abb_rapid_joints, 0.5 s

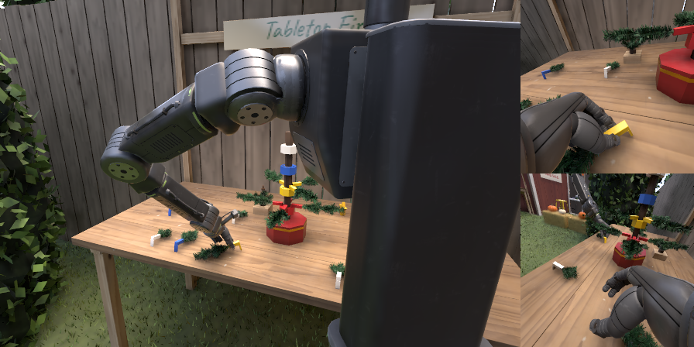R joints 49 65 -89 88 131 -50 -60, 364 -260 112, -44 24 -86, 49 87 -1, 45, tips 13 11 104, 20 68 105, 5 68 106, -8 34 55, -18 33 50. L joints 49 56 -105 92 -20 -20 142, 454 232 34, 4 -48 -88, -98 -17 4, 7, tips 13 -26 105, 19 -45 106, 5 -46 104, -8 -36 47, -18 -35 43. Torso joints 780. Base. Camera -407 276 541, 94 -16 -29, -16 -99 0
T_ROB_R: MoveAbsJ [48.9,65.5,-88.7,88.1,131.0,-49.8,-60.4], vmax, fine, tool0;
T_ROB_R: g_MoveTo 44.7;
T_ROB_R: Set_thumb [12.8,10.8,104.1];
T_ROB_R: Set_index [20.2,68.0,104.9];
T_ROB_R: Set_middle [5.0,68.2,105.6];
T_ROB_R: Set_ring [-8.0,33.5,55.5];
T_ROB_R: Set_little [-18.2,33.1,50.0];
T_ROB_L: MoveAbsJ [49.1,56.2,-105.3,91.7,-19.8,-20.4,141.7], vmax, fine, tool0;
T_ROB_L: g_MoveTo 6.7;
T_ROB_L: Set_thumb [13.2,-26.2,105.3];
T_ROB_L: Set_index [18.8,-45.4,106.4];
T_ROB_L: Set_middle [5.0,-45.7,104.2];
T_ROB_L: Set_ring [-8.1,-36.1,46.8];
T_ROB_L: Set_little [-18.4,-35.1,43.0];
Set_torso [779.6];
Set_base [0.0,0.0,0.0];

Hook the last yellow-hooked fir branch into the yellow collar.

T_ROB_R: MoveAbsJ [48.9,65.4,-88.7,88.0,131.0,-49.8,-60.4], vmax, fine, tool0;
T_ROB_R: g_MoveTo 45.3;
T_ROB_R: Set_thumb [12.8,10.7,104.1];
T_ROB_R: Set_index [20.2,67.9,105.8];
T_ROB_R: Set_middle [5.0,67.5,105.6];
T_ROB_R: Set_ring [-8.0,33.6,55.1];
T_ROB_R: Set_little [-18.0,33.2,49.6];
T_ROB_L: MoveAbsJ [46.8,56.2,-102.9,90.7,-22.4,-18.8,143.7], vmax, fine, tool0;
T_ROB_L: g_MoveTo 0.0;
T_ROB_L: Set_thumb [13.2,-46.2,98.3];
T_ROB_L: Set_index [16.9,-33.4,101.7];
T_ROB_L: Set_middle [5.0,-40.8,103.3];
T_ROB_L: Set_ring [-8.2,-35.8,46.9];
T_ROB_L: Set_little [-18.1,-35.1,43.0];
